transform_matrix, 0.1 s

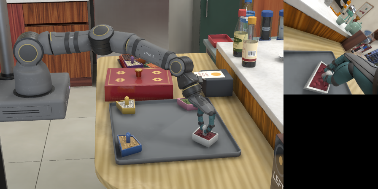R 642 -283 50, 0 0 -100, 57 -82 0, 7, tips 12 26 105, 21 44 106, 6 46 105. Base. Camera 344 -1631 745, 6 92 -39, 100 -7 -1
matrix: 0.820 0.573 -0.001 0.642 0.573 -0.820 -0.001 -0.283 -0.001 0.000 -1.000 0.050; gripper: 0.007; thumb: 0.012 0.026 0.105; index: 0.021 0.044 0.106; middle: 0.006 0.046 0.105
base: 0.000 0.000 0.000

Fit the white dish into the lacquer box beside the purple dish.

matrix: 0.820 0.573 -0.001 0.642 0.573 -0.820 -0.001 -0.283 -0.001 0.000 -1.000 0.069; gripper: 0.000; thumb: 0.013 0.034 0.102; index: 0.019 0.039 0.104; middle: 0.005 0.044 0.104
